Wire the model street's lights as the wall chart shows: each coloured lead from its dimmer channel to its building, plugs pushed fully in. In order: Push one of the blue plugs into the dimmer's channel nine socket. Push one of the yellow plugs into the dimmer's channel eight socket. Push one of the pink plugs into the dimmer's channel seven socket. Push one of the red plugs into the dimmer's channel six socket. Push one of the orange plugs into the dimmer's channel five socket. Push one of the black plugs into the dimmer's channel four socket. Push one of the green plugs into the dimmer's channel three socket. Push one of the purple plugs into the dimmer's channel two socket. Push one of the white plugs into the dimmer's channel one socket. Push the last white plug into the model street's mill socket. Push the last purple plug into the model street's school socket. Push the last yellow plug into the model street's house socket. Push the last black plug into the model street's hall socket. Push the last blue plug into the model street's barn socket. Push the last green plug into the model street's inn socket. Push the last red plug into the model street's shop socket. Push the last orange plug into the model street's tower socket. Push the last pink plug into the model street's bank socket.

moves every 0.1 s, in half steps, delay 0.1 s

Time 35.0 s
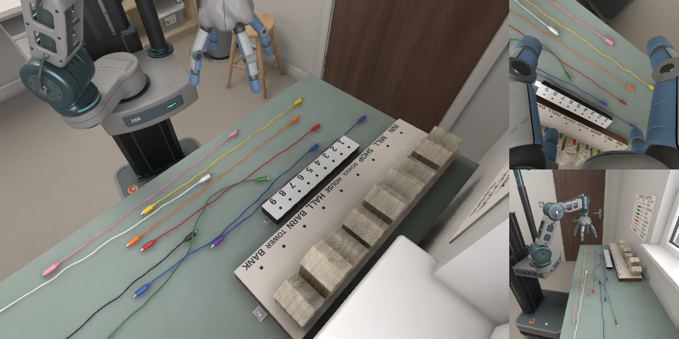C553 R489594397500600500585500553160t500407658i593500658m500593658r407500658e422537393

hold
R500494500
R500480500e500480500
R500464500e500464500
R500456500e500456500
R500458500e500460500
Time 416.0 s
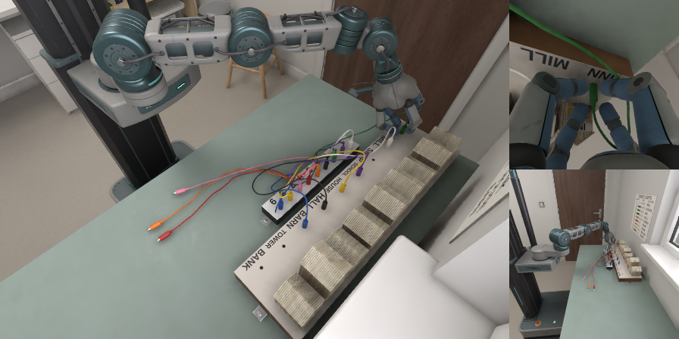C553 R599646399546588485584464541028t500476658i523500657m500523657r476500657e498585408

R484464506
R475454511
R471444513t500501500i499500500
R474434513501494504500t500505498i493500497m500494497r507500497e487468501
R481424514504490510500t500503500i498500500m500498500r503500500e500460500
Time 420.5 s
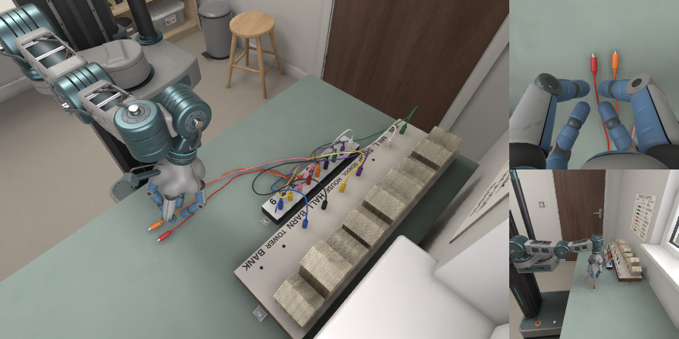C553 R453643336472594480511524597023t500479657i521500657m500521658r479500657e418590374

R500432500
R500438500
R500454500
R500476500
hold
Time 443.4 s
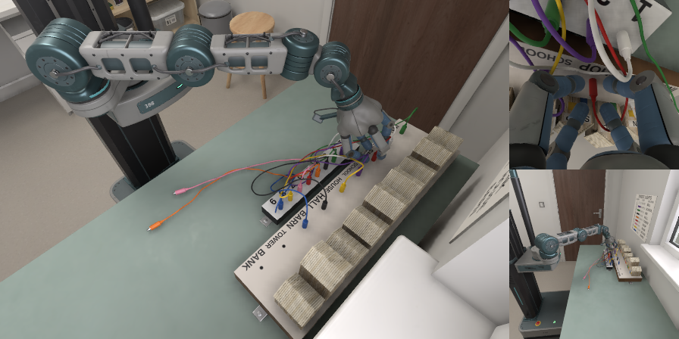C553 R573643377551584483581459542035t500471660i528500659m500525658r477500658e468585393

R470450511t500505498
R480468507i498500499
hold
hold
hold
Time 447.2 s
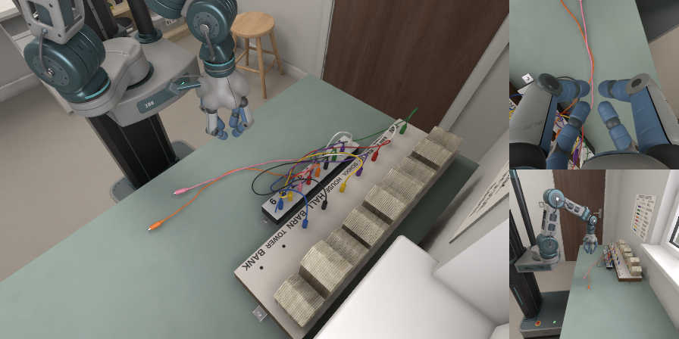C553 R480624374495600500546503589022t500479658i521500657m500520658r479500657e424521389

R425524431493482517500e489506488
R426524429492484515500
R426524429491484514500
R426528432489482515500
R427534434489480515500
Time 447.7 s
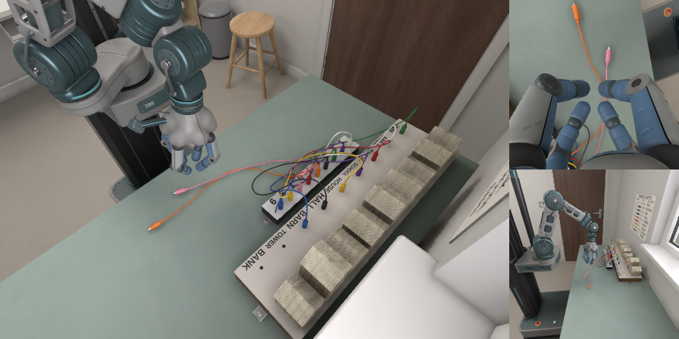C553 R459631354482598492530513595022t500479658i521500657m500520658r479500657e421523385

R444542446491482514500
R462550467491486511500
R480548483491490508500
R492538491493494504500
R496528496496494504500
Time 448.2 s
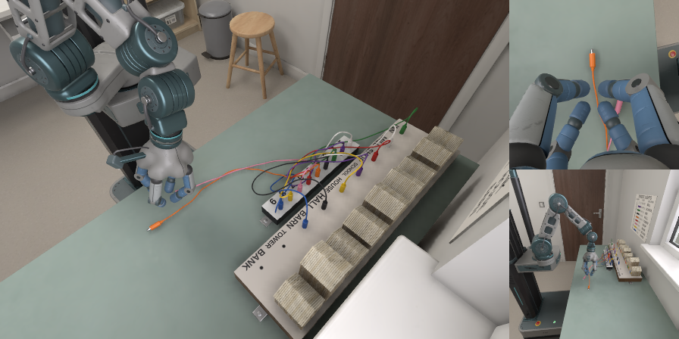C553 R447643344473595482515522596022t500479658i521500657m500520658r479500657e427527381

R497522497
R499514499499498501500
hold
hold
R499500499
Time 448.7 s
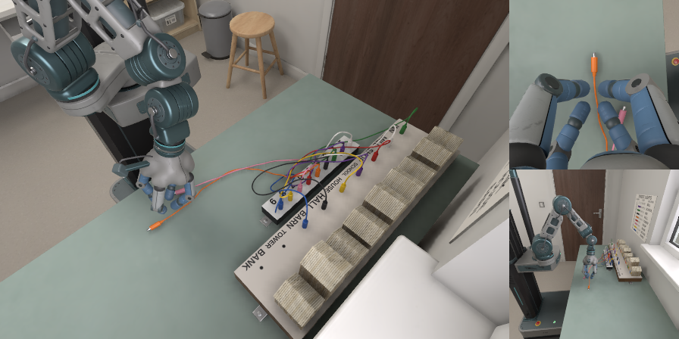C553 R446647343472594480512524596022t500479658i521500657m500520658r479500657e430528380

R488508492
R477520483
R466530477
R462534472e493518477
R465532475e490518480
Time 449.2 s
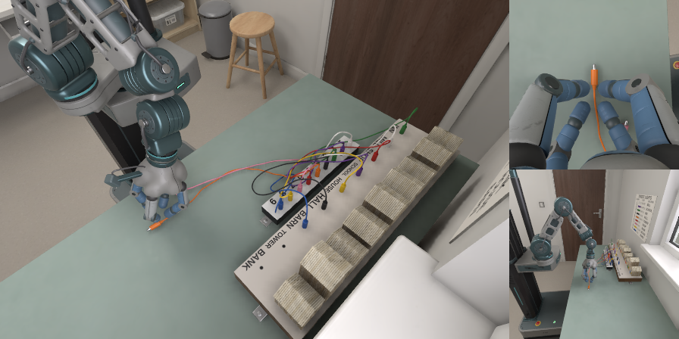C553 R440653338472594481512524596022t500479658i521500657m500520658r479500657e429531376

R474526483
R486522491
R496520496
R499514499
R499510499
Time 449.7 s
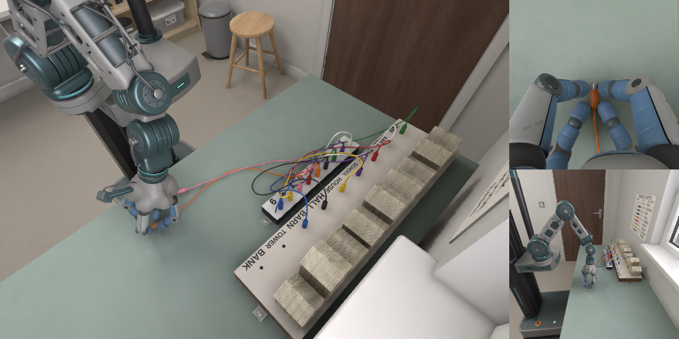C553 R436659336472594480512524596022t500479658i521500657m500520658r479500657e430535372

hold
hold
Rt500505500i496500500m500495500r505500500
hold
Rt500506500i495500500m500495500r505500500
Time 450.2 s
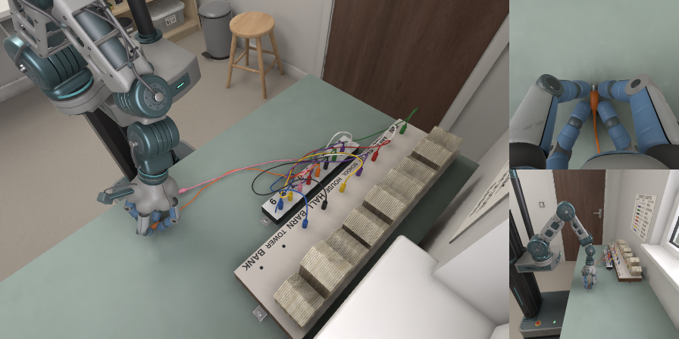C553 R436659335472594480512524596016t500483658i518500657m500518658r482500658e430535372

Rt500506500i495500500m500494500r505500500
Rt500506500i495500500m500494500r506500500
Rt500506499i495500500m500493499r506500499
Rt500506500i495500500m500492499r508500499
Ri495500500m500491498r509500498
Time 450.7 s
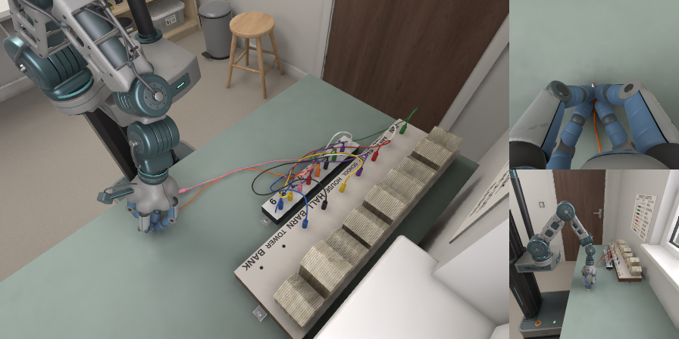C553 R436659335472594480512524596005t500490658i513500658m500514660r485500659e430535372

Ri494500499m500491498r509500498
R497504500t500504498i495500498m500492496r508500496
Rt500507496i492500495m500488494r512500494
Ri492500495
Rt500506497i493500496
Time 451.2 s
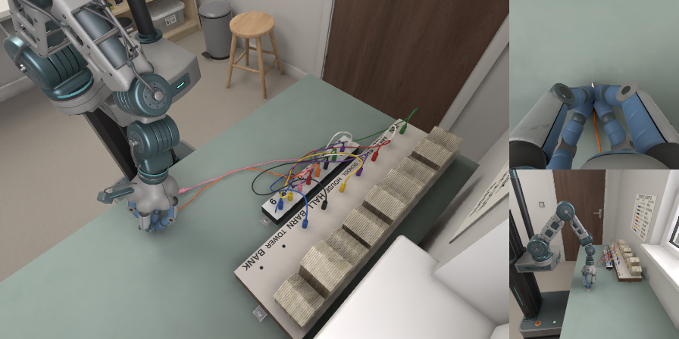C553 R436659336472594480512524596002t500492658i512500658m500513660r486500660e430535372

Rt500509496i487500494m500483492r517500492
Rt500517490i475500485m500471483r529500483
Rt500525483i465500474m500461471r539500471
Ri465500474
R499498499r538500472
R499492499
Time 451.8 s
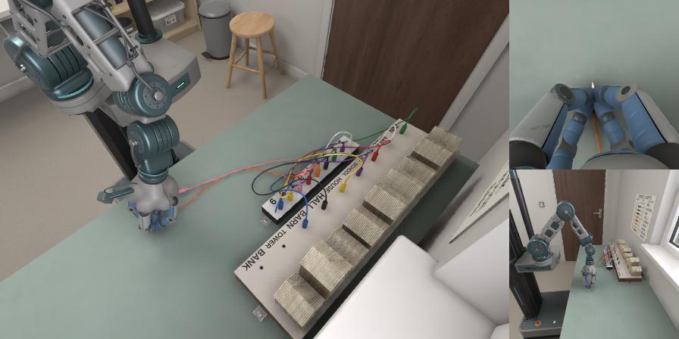C553 R436659335472594480512524596000t500494657i510500658m500511659r487500659e430535372

R500484500
R499476501
R500472500
R500472500
R500482500
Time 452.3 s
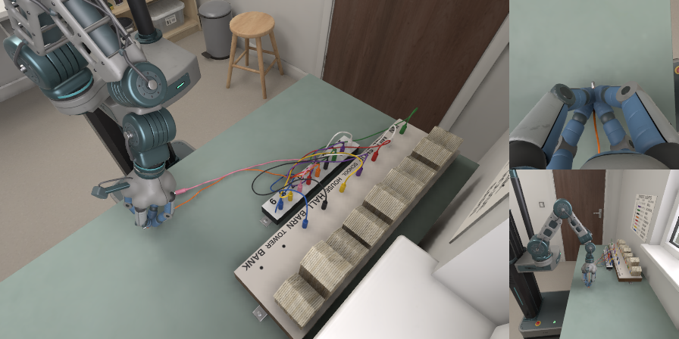C553 R436653336472594480512524596000t500494657i510500658m500511660r487500659e426531375

hold
R500500500
hold
R500496500
R500482500496498498500
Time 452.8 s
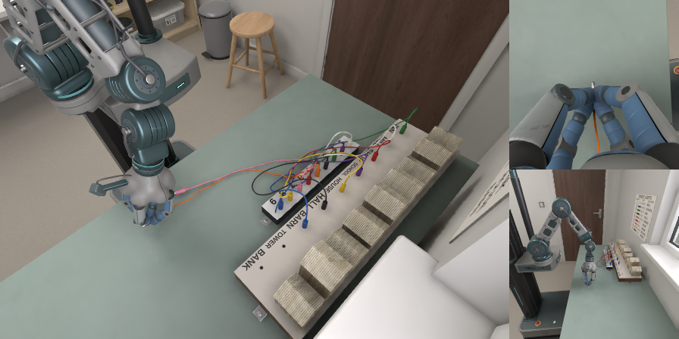C553 R436652336472594480512524596000t500494657i510500658m500511660r487500659e426530375

R503468500492496497500
R525462501489494494500
R552466502486492494500
R576476501483492493500
R593486502484492491500
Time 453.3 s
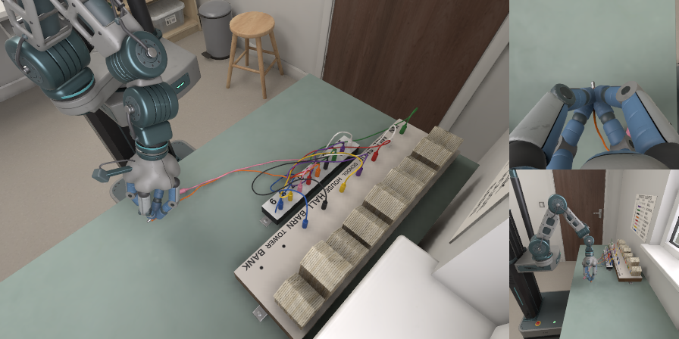C553 R446643335479592468508534594000t500494657i510500658m500511659r487500659e425526382

R599490500482492489500
R600490501482490489500
R600490501482490489500e543516518
R600490501481490488500
R598490501481490488500
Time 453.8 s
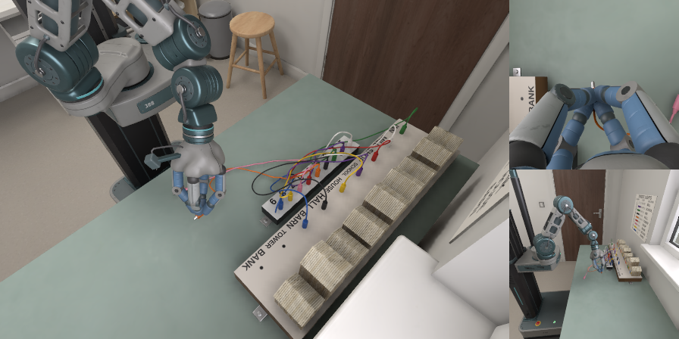C553 R473640335491587452505548587000t500494657i510500658m500511659r487500659e438530386

R596490497482490486500
R578492479481490485500
R551494458480488483500
R506500435480488483500
R470508422482490486500
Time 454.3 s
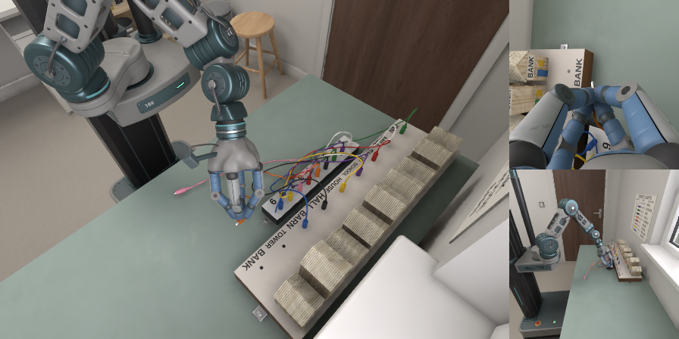C553 R491638327508578438504562578000t500494657i510500658m500511659r487500659e446534386

R467518430488494489500
R486528448493496493500
R503532468
R510530481499498499500
R511526488
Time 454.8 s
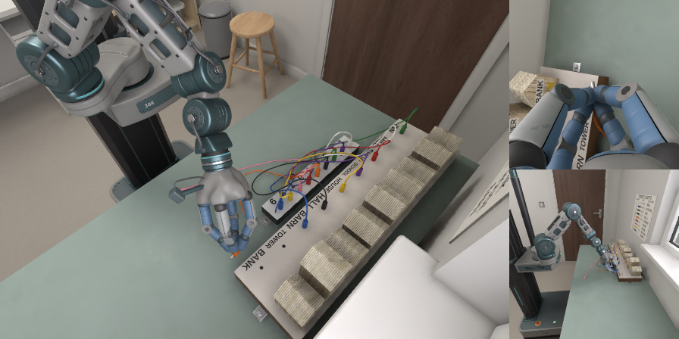C553 R488645314514573434505566575000t500494657i510500658m500511659r487500659e447539379

R510522491
R508518491499502501500
R507512493496502501500
R504510496496502501500
R504506499497502503500i466500475m500463472
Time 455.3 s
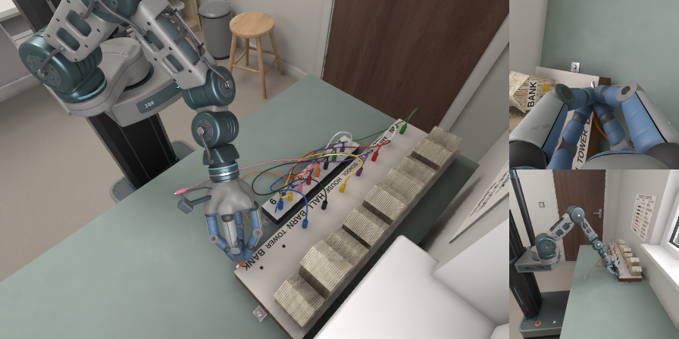C553 R490650312513572432505568573000t500494657i510500658m500511659r487500659e452544378

R501504499497504503500t500515490i475500483m500472481r528500481
Rt500499497i494500494m500492492r509500492
R500504497497504503500t500489500i507500499m500506498r495500498
R502506496494506505500t500488501i508500500m500508499r493500499
R504508499487510509500m500508500e533532516
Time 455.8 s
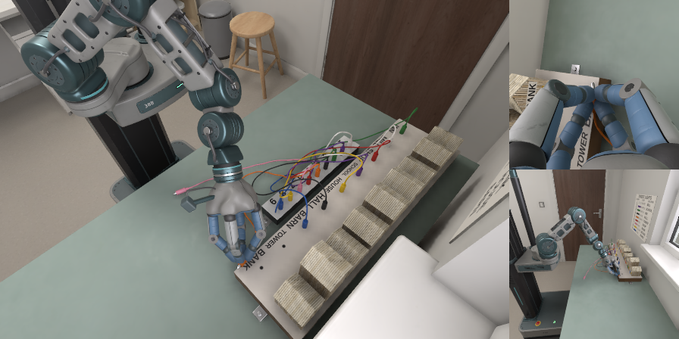C553 R490650311508570429506571570011t500484657i515500657m500515657r484500657e456546379

R506508500484514512500t500496500m500507500r494500500
R504510502481516515500m500505500
R507510502479518516500i501500500m500501500
R505510503478520517500m500498500
R505508503478520517500
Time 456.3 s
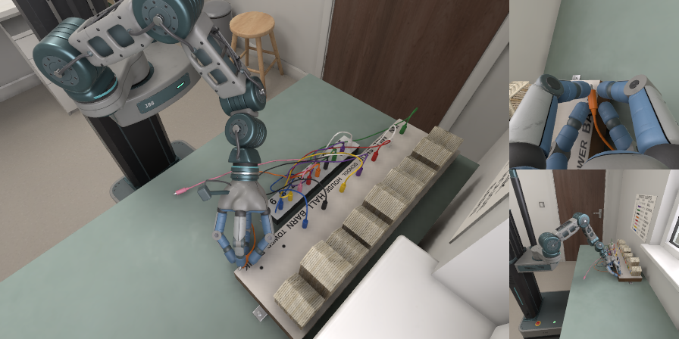C553 R492652311489556418506583556021t500481657i519500657m500521657r478500657e471559385

R507506505479518516500r502500500
R505506503481516514500
R503506500487510509500r502500501
Rt500504500i496500500m500496500r504500501
R499504499
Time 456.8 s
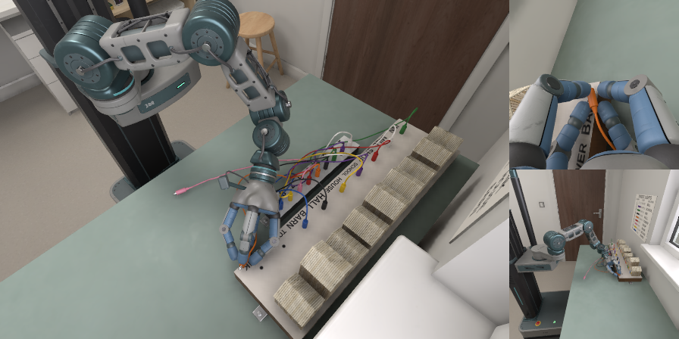C553 R492652312475543413503590543019t500481657i519500657m500520657r480500658e482571389

Rt500502499i496500498m500496498r504500498
Rt500508496i487500494m500485493r514500493
R497504497t500512494i480500489m500477488r522500488
R499500499t500516491i476500485m500470482r528500483
R497498500t500515490i475500482m500467478r532500479
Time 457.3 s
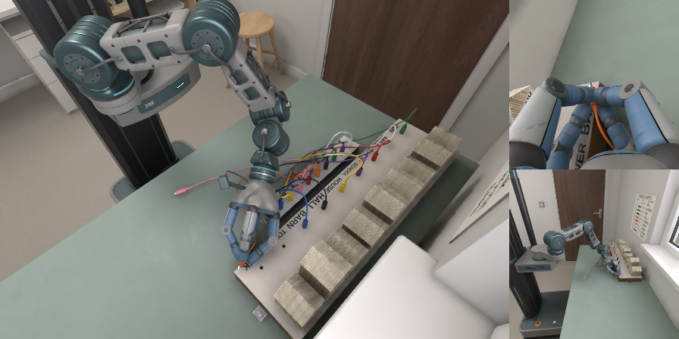C553 R492652312475543413503590544007t500490654i508500654m500517657r484500656e482571389

hold
R499496501
R497494503
R496492504501500499500
R494488505503498497500
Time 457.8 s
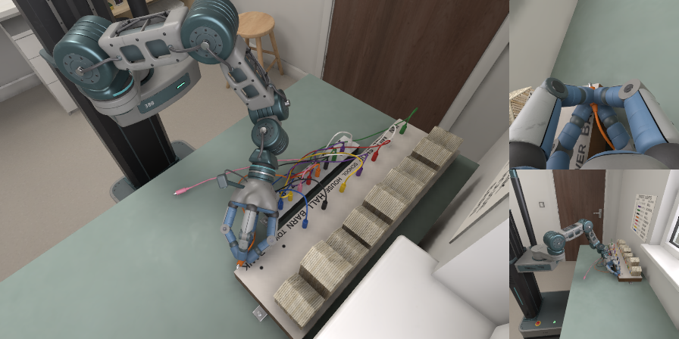C553 R491651312475543413503590544007t500490653i508500654m500516657r485500656e481569389

R491482508506496497500t500510495i482500489m500475485r524500486
R488476511507494496500t500508496i484500490m500477487r522500487
R485474511509492495500
R487476509510492493500
R488480508509494492500m500476486
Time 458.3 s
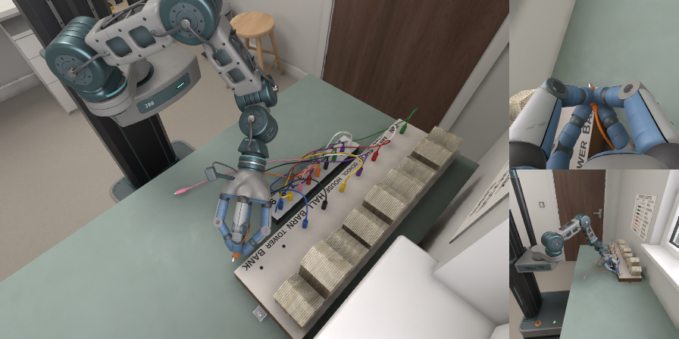C553 R489645315482550415504586550007t500490654i508500654m500516657r484500657e473557389

R493488504506496495500
Rt500509495
Rr523500487
hold
hold
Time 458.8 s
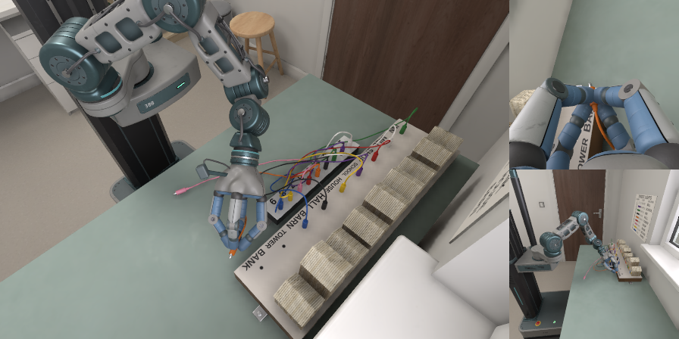C553 R488644315485553416505585553007t500490654i509500654m500516657r484500657e470554389

R499496501506502500500
R497492503513504499500
R496488504520508495500
R494484505526510493500
R497482505529510490500t500510494i482500488m500475485r524500485
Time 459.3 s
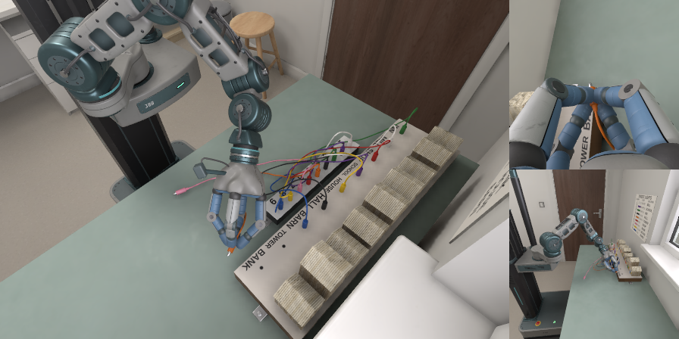C553 R487642317483564425510577563007t500490654i509500654m500516657r484500657e464547386

R498482504532512488500t500512492i479500485m500472482r527500482e452462473
R507484502533514486500t500514492i476500483m500469480r530500480e453470472
R516486499535512485500t500515491i475500482m500468478r531500479
R523488498534512483500
R523490498532512482500
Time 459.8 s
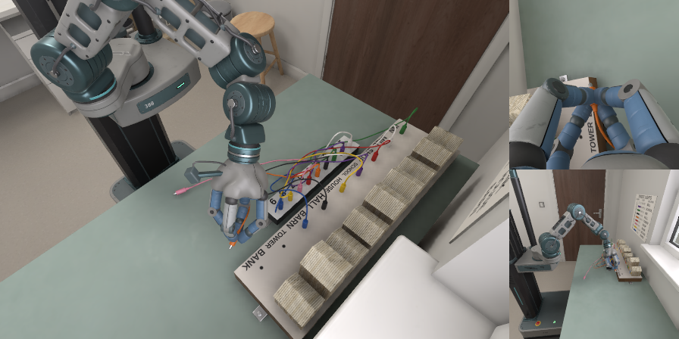C553 R490638318485585450527552581006t500491653i508500654m500516657r484500657e454539379

R523490498532512482500
R520490498531512480500
R520490498531514478500
R520490498531512478500
R520492498531512478500
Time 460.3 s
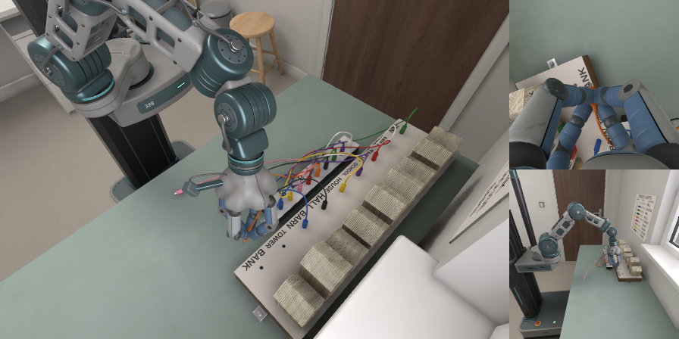C553 R496636319498597477544522587006t500491654i509500654m500516657r485500657e447538370

R520492498530512476500
R520492498528512475500
R520492498527512473500
R518492500527514473500
R518494500526514472500
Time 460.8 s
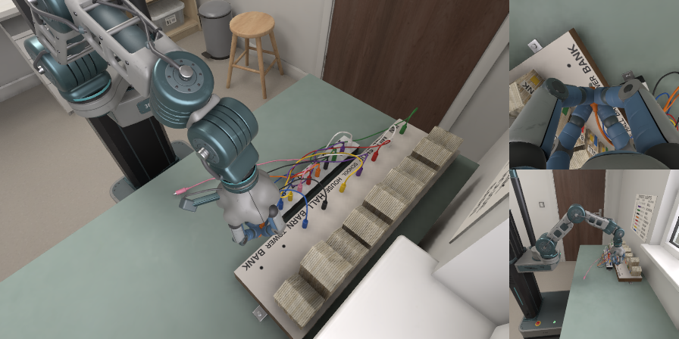C553 R502633319518598501555489583006t500491654i509500654m500516657r485500657e440539361

R518494500526512472500
R520494501524512470500
R521494500523512469500
R521500500522512470500
R519518497518510476500
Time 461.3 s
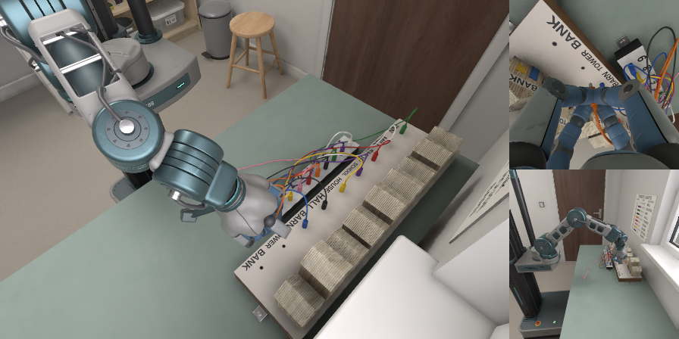C553 R508631320544588516556459572006t500491654i509500654m500516657r485500657e434543352

R519536494515508481500
R516542491508506488500
R512540492
R506532495t500512492i478500484m500471481r528500481
R504524496500500500500t500510494i481500487m500474484r526500484
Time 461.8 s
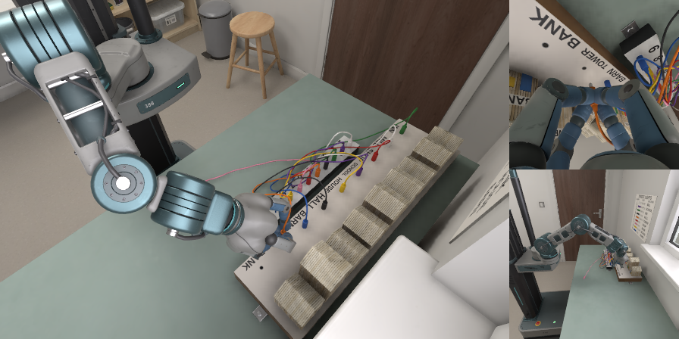C553 R512641318552583520555449566006t500491654i509500654m500516657r485500657e436551346

R504518496t500508495i484500489m500477486r523500486e502516496
R503512497e500512497
Re499506499
hold
R500500500
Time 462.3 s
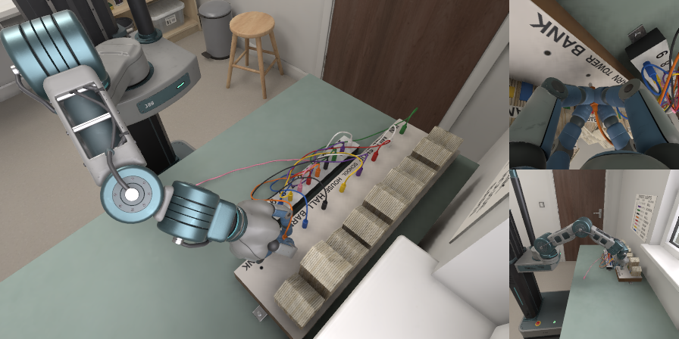C553 R512643317552583520555449566007t500490654i509500654m500516657r484500657e436554345

hold
R500502500
R500510500499500499500
R497518500
R497518500
R500512500
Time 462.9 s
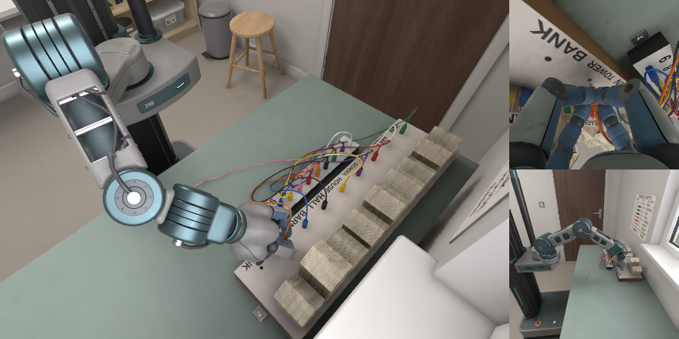C553 R512647317553583520555449566007t500490654i509500654m500516657r484500657e436555344

R500512500
R500514500
R500516500t500510495i482500488m500475485r524500485
R500520500t500512494i479500486m500472483r527500483
R500522500t500513492i476500483m500469479r530500480
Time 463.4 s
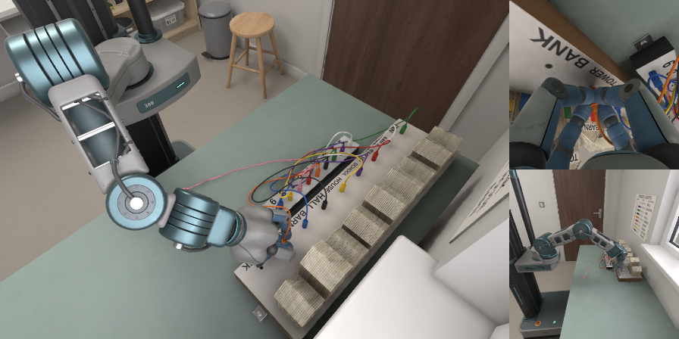C553 R512648317553582519554449567007t500490654i509500654m500516657r484500657e436557344

R500524503t500514491i475500482m500468478r531500479
R501520501
hold
R500512500
R501506501
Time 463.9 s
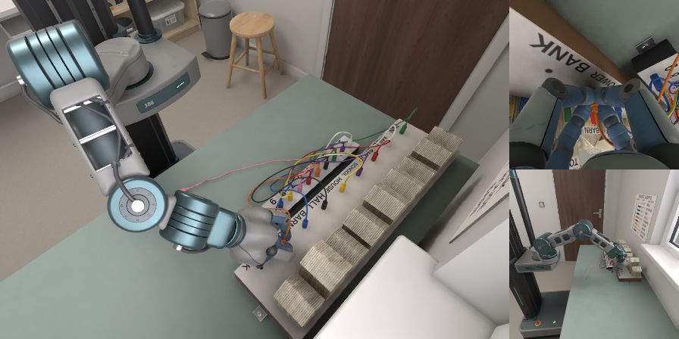C553 R512650317554582519554449567006t500491653i509500654m500516657r485500656e436557344

R501502501r531500479
R500498500
R500496500
Rt500512493i478500485m500471481r528500482
Rt500509495i482500488m500475485r524500485
Rt500511494i479500486m500472483r527500483
Rt500512493i478500485m500471481r528500482
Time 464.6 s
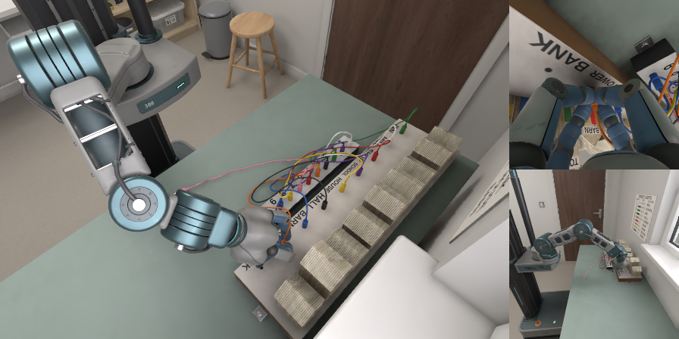C553 R512649317553583520555449567007t500490654i509500654m500516657r484500657e437557344

Rt500506496i486500490m500479487r520500487
Rt500495501i502500499m500495496r505500496
Rt500487504i513500503m500506500r493500501
Rt500488504i514500504m500508501r492500501
Ri511500503m500508501r492500501
Ri505500501m500504501r496500501
Rt500497500m500501500r499500500
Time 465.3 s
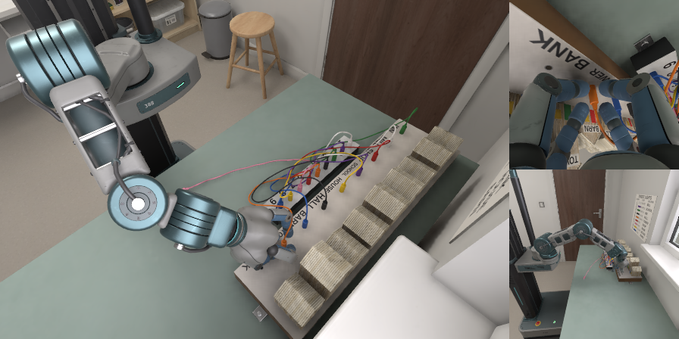C553 R512649317553583520555449567027t500478657i523500657m500524658r476500658e436556344

Rt500497501
Rt500497501
Rt500497501
Rt500496501
R500500500
R500498500t500496502
R500494500t500496502
R500486500
R499480501
